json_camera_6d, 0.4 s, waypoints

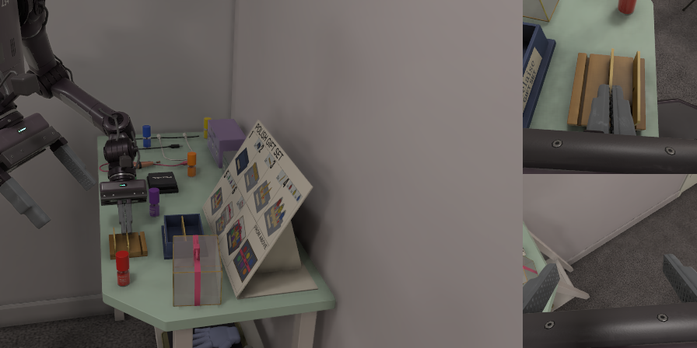R -278 34 779, 62 77 17, -24 39 -89, 110. L -327 135 1339, 16 92 -34, -96 7 -28, 2. Base. Camera 741, 6 -91 -42
{"right": {"position": [-0.278, 0.034, 0.779], "rotation": [0.750, -0.503, -0.429, -0.242, 0.395, -0.886], "gripper": 0.110}, "left": {"position": [-0.327, 0.135, 1.339], "rotation": [0.234, -0.374, -0.897, -0.958, 0.066, -0.277], "gripper": 0.002}, "base": [0.000, 0.000, 0.000]}

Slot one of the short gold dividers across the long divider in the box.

{"right": {"position": [-0.278, 0.034, 0.779], "rotation": [0.749, -0.504, -0.429, -0.242, 0.394, -0.887], "gripper": 0.110}, "left": {"position": [-0.323, 0.105, 1.326], "rotation": [0.276, -0.384, -0.881, -0.939, 0.088, -0.333], "gripper": 0.000}, "base": [0.000, 0.000, 0.000]}
